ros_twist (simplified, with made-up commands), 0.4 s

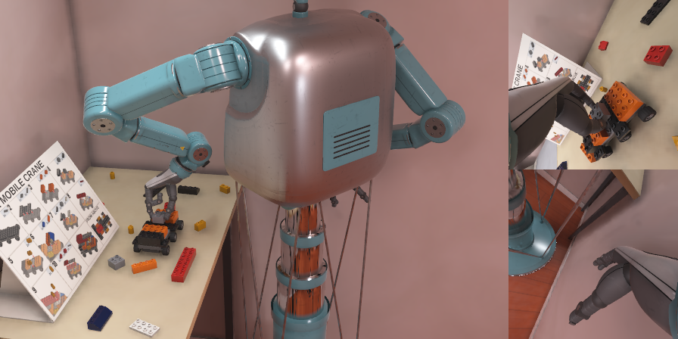R 93 -275 -12, -28 -30 -91, 87 33 -38, 96, tips 15 -12 123, 21 106 124, 4 106 125. L 247 308 76, -21 23 -95, -74 -67 0, 14, tips 15 -27 124, 15 -67 125, 7 -45 63. Base. Camera -1142 999 982, 72 -53 -45, -59 -80 -1

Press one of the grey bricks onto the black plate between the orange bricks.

right_twist: {linear: {x: 0.000, y: 0.000, z: 0.000}, angular: {x: 0.00, y: 0.00, z: 0.00}}
right_gripper: {position: 0.096}
right_thumb: {thumb_x: 0.000, thumb_y: 0.000, thumb_z: 0.000}
right_index: {index_x: 0.000, index_y: 0.000, index_z: 0.000}
right_middle: {middle_x: 0.000, middle_y: 0.000, middle_z: 0.000}
left_twist: {linear: {x: 0.003, y: -0.002, z: -0.029}, angular: {x: 0.00, y: 0.00, z: 0.00}}
left_gripper: {position: 0.000}
left_thumb: {thumb_x: 0.000, thumb_y: 0.000, thumb_z: 0.000}
left_index: {index_x: 0.000, index_y: 0.000, index_z: 0.000}
left_middle: {middle_x: 0.000, middle_y: 0.000, middle_z: 0.000}
cmd_vel: {linear: {x: 0.000, y: 0.000}, angular: {z: 0.000}}
